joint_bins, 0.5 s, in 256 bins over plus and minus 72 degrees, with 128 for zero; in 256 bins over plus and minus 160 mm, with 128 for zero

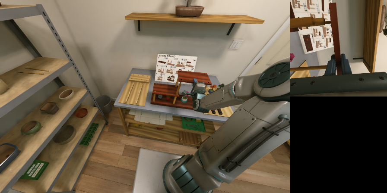R joints 48 23 35 138 -15 -65 -97, 598 -100 297, 100 -2 0, 0 0 100, 12. Torso joints 529. Base. Camera 3 162 721, 68 10 -73, 15 -99 0

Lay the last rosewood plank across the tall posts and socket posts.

126 134 126 128 127 123 124 0 128 128 128 128
